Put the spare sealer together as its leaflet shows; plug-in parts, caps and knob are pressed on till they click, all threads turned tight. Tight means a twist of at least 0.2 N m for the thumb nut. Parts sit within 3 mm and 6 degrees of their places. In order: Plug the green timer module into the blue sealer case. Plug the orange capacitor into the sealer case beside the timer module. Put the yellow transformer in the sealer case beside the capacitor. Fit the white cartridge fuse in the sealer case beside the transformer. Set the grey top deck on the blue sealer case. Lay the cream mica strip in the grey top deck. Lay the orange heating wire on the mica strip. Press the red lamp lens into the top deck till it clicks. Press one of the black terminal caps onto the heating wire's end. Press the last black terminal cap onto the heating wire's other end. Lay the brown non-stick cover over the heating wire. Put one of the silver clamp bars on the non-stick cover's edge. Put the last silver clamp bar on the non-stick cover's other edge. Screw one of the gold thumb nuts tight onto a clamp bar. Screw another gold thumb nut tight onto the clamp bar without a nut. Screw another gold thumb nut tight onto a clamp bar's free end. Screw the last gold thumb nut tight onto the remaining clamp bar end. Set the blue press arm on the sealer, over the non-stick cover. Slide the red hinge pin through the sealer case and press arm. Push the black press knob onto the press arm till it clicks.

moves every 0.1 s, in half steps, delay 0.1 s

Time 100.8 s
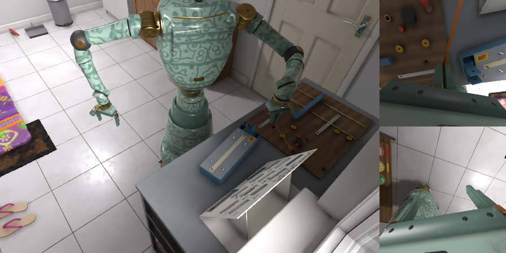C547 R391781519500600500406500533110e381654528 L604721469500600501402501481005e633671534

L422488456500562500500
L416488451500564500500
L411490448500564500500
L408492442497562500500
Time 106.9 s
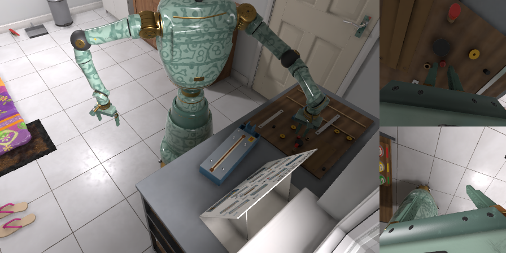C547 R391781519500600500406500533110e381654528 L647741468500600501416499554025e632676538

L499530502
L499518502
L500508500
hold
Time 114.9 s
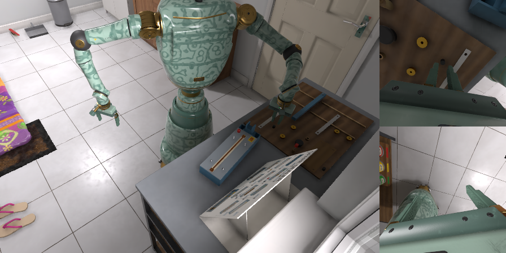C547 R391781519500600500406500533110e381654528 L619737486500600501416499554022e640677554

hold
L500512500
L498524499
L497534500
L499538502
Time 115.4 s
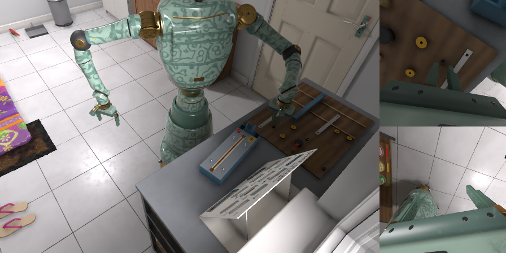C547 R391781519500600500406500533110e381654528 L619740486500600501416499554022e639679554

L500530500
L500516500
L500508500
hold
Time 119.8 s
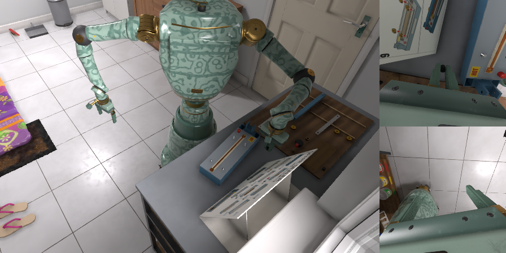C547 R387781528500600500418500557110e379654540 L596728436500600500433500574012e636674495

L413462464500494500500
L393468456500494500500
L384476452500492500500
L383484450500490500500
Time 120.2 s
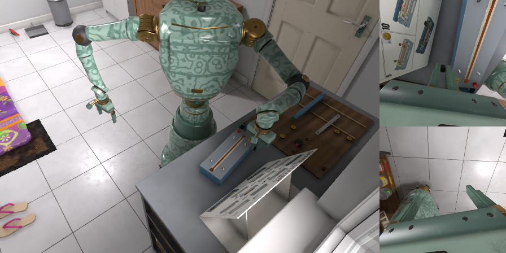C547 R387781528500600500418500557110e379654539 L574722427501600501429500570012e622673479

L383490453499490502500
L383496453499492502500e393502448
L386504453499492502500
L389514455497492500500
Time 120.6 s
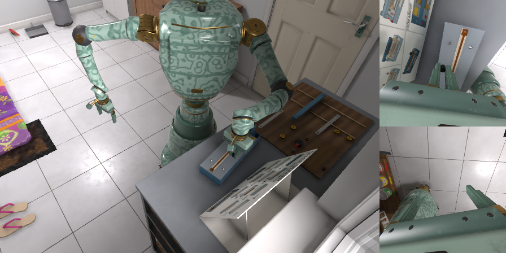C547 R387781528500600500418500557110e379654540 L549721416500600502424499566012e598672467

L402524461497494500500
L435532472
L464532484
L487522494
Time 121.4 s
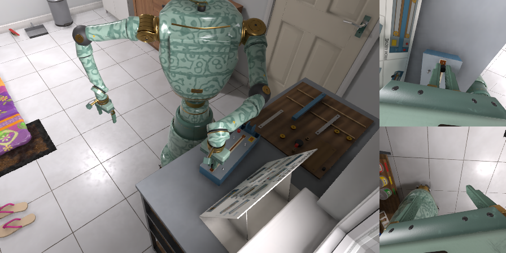C547 R387781528500600500418500557110e379654540 L533728409500600501423500564012e580673464

hold
L503506500
L503510500
L500510500
L500508500
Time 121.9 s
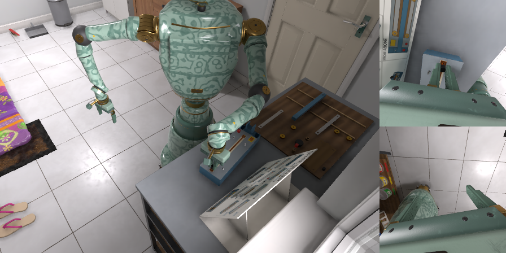C547 R387781528500600500418500557110e379654540 L534730409500600501423500564012e580674464

L500508500
L500506497
L500506500
L502504501
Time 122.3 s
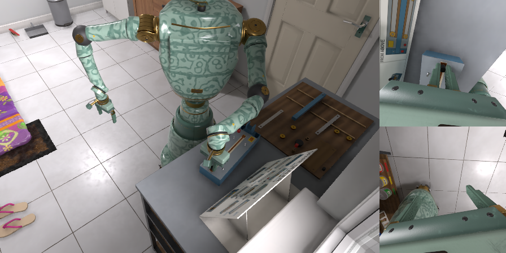C547 R387781528500600500418500557110e379654540 L533732409500600501423500564012e579674464

L502504501
hold
hold
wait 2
L500506500
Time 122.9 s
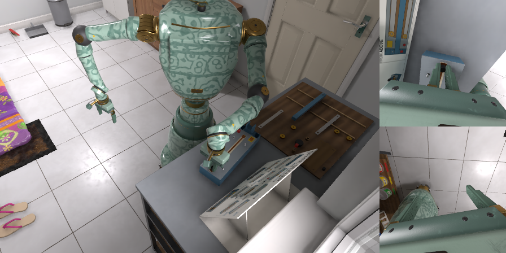C547 R387781528500600500418500557110e379654540 L534732409500600501423500564012e579674465

L500514500
L500518500
L500520500
hold
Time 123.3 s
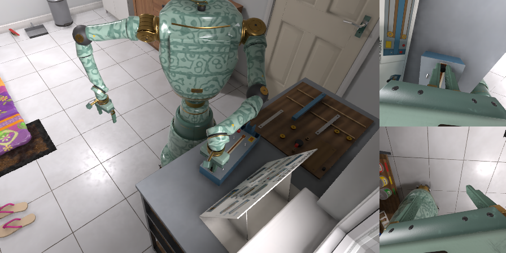C547 R387781528500600500418500557110e379654540 L534734409500600500423500564013e578675465

hold
L502510501
L502502501
L502498501
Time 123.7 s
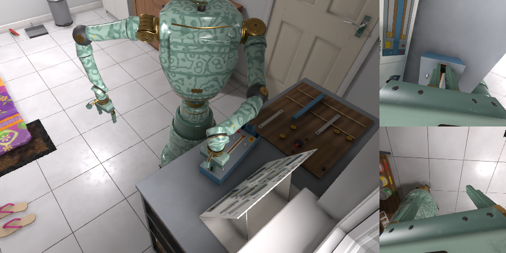C547 R387781528500600500418500557110e379655540 L533734409500600501423500564012e578675465

L502496501
hold
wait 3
L500500500
hold
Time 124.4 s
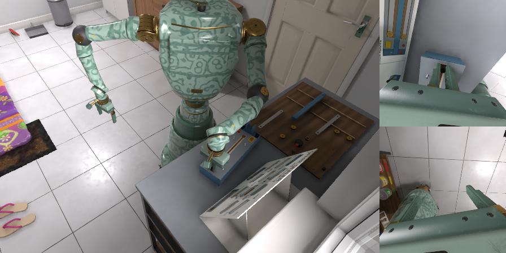C547 R387781528500600500418500557110e379654540 L534734409500600501423500564012e579675465

L502500501500500500511
hold
hold
hold
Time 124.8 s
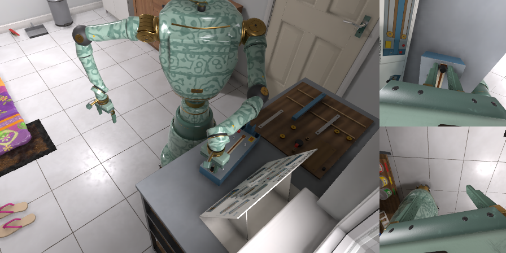C547 R387781528500600500418500557110e379654540 L534734409500600501423500564023e579675465

L500498500
L499486502
L503476503
L516470508
L539472516500498500500
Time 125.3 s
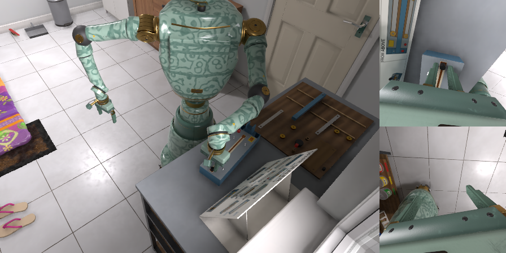C547 R387781528500600500418500557110e379654540 L535730410500600501423500564023e582674465

L572478526498490499500
L604486534497480497500
L619490538497470497500
L622494541497464497500
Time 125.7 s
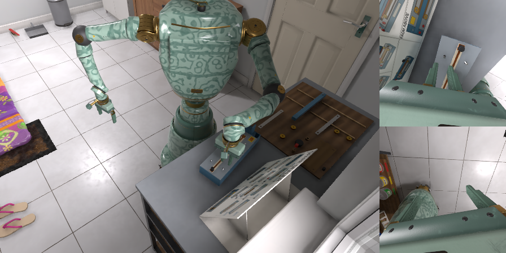C547 R387781528500600500418500557110e379654540 L555726416502600498415503552023e603675470

L625494540495458496500
L626494539494454498500
L627494537493450496500
L623498536493448496500
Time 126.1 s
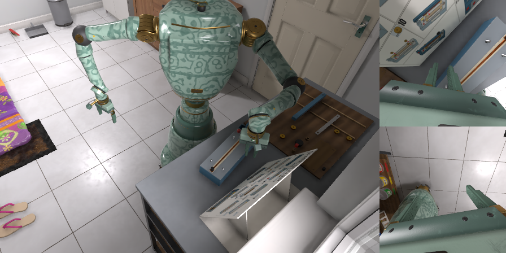C547 R387781528500600500418500557110e379654540 L581725425506600493403507521023e626672482

L625500533491444498500
L629500529488442498500
L630504521487442500500
L631510514486442501500
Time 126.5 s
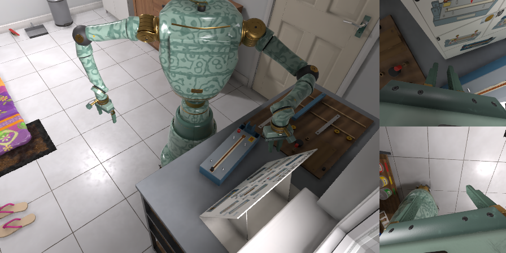C547 R387781528500600500418500557110e379654540 L609725431511599488403508478023e641667498

L631514504486446501500
L629516495487452500500
L628522483489458501500
L621526475489464501500
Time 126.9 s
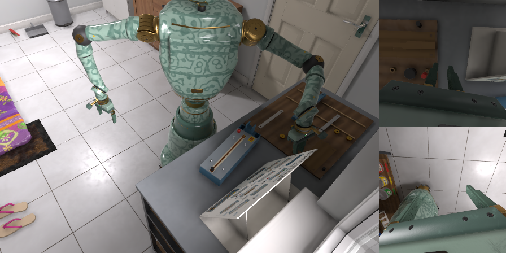C547 R387781528500600500418500557110e379654540 L637729430515598484417503444023e647664507

L617530472492474501500
L608530472494484501500
L577528478
L550522484
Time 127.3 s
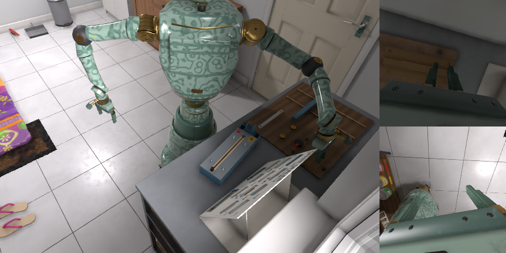C547 R387781528500600500418500557110e379654540 L659735425516597482426500432023e645666505

L522512489
L505504497
hold
hold
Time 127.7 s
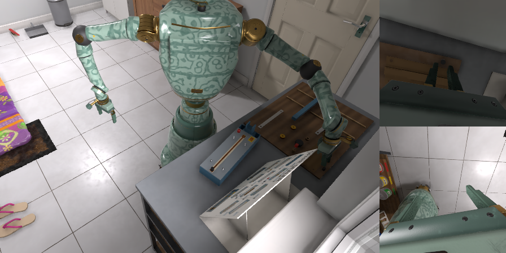C547 R387781528500600500418500557110e379654540 L662737424517597482426500433023e644667503

hold
hold
L498500499
L497500497
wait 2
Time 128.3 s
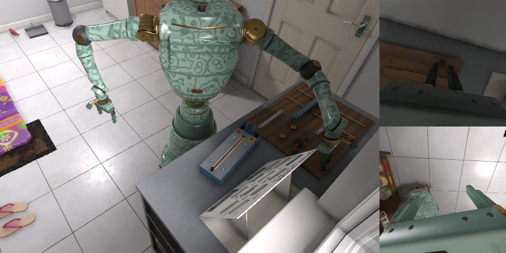C547 R387781528500600500418500557110e379654540 L662737423517597482426500433023e644668503

hold
L504510498
L507522498498498499500
L507532495
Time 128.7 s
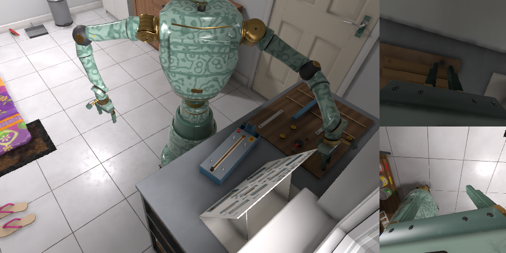C547 R387781528500600500418500557110e379654540 L662739423517597482426500432023e643669502

L508536494
L504528495
L503518497
hold
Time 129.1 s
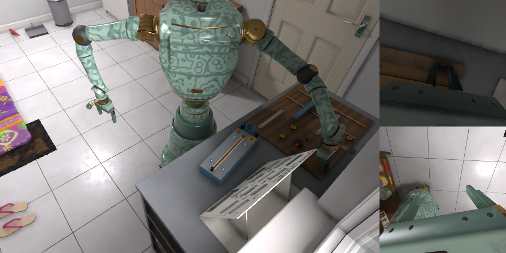C547 R387781528500600500418500557110e379654540 L664745422518597481426500432023e640672500

hold
hold
L500500500500500500477
hold
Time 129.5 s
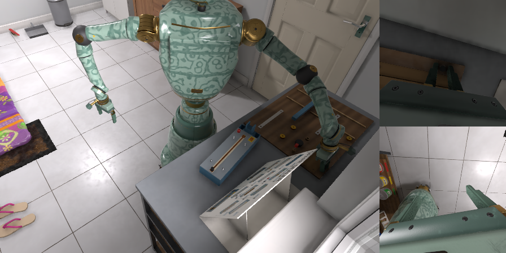C547 R387781528500600500418500557110e379654540 L664746422518597481426500432011e640672500

hold
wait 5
L502498501
hold
hold
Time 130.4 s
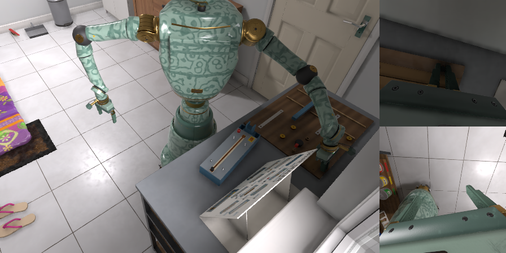C547 R387781528500600500418500557110e379654540 L664746421518597481426500432013e640672500

hold
L500488503
L497474503
L484460507502504501500
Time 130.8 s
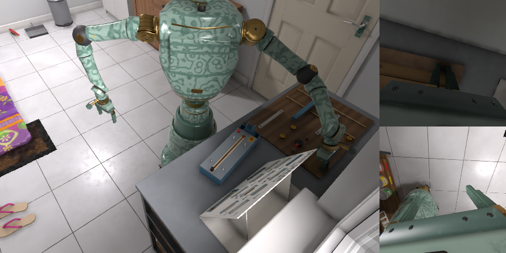C547 R387781528500600500418500557110e379654540 L664743422518597481426500432013e641671501

L467452515503510500500
L447450524508528499500
L431454531513544500500
L421458533514556501500
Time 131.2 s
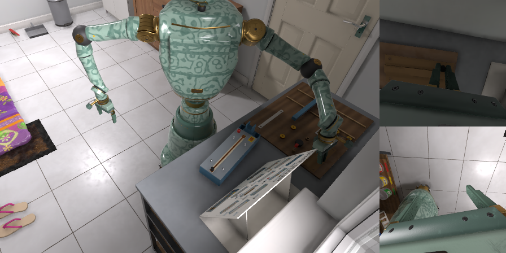C547 R387781528500600500418500557110e379654540 L653733426515597483415504448013e646665506

L421466533514562501500
L428472531513562503500
L431474531513564503500
L433476528512566505500
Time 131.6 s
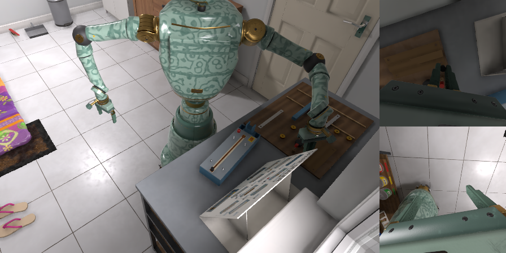C547 R387781528500600500418500557110e379654540 L637726433507599487401505491013e649662510

L434478526512566505500
L437482526509564505500
L436484528506566505500
L436484528505564507500
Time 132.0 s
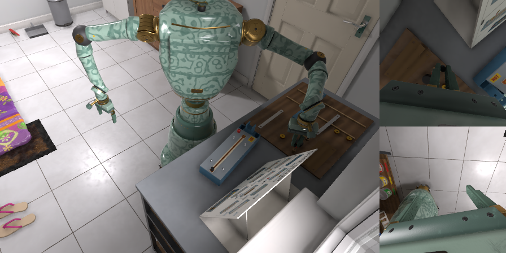C547 R387781528500600500418500557110e379654540 L623722438498600492408501539013e649661510

L436484528504564508500
L437486526504562508500
L440488526501562508500
L436488528500562510500
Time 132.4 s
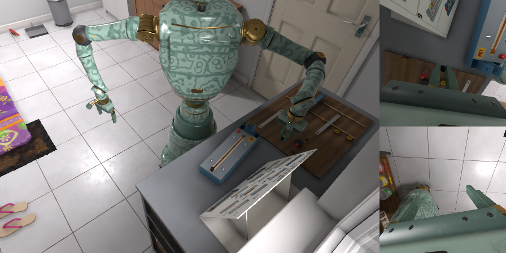C547 R387781528500600500418500557110e379654540 L610719444489599497436496577013e649661510

L431490531500564510500
L428492531497564510500
L425494531495562512500
L421500533495560512500
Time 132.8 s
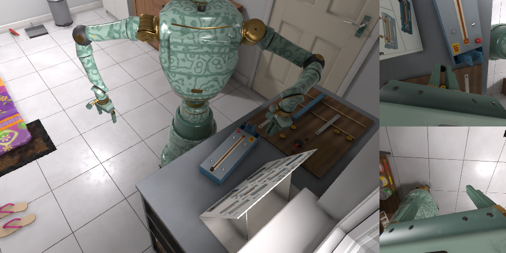C547 R387781528500600500418500557110e379654540 L594717450481598502479494598013e647664508

L419508532494556511500
L423520530494544511500
L433532528495530509500
L458540520499516504500
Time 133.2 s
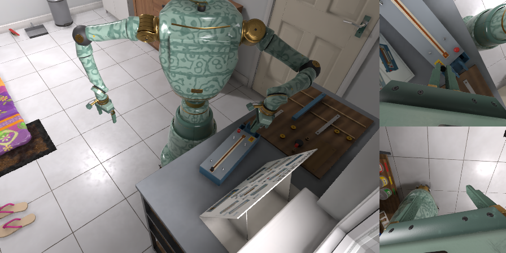C547 R387781528500600500418500557110e379654540 L578722457475597505513498599013e643671504

L478540511
L492526504
L499510502
L500502500
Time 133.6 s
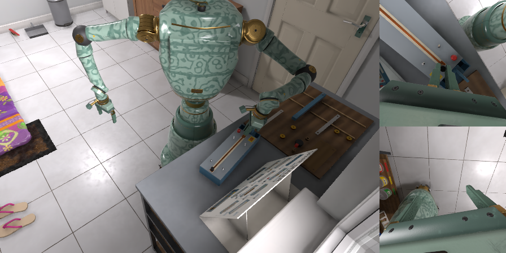C547 R387781528500600500418500557110e379654540 L575727458474596506516498599013e641675504

hold
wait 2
L503504500499500502500
L503510500
L500512500
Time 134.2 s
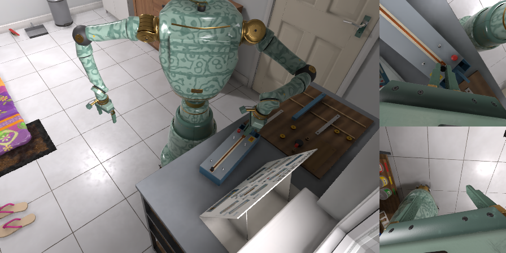C547 R387781528500600500418500557110e379654540 L575729458474596506516499599013e642675505

L500510500
L497508500
L494506501
L497506500
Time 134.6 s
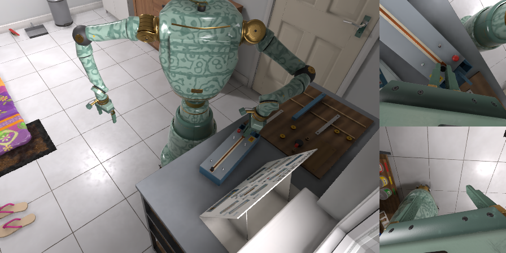C547 R387781528500600500418500557110e379654540 L574731458474596506516499599013e641676505

L503506500
hold
hold
hold
L502508501
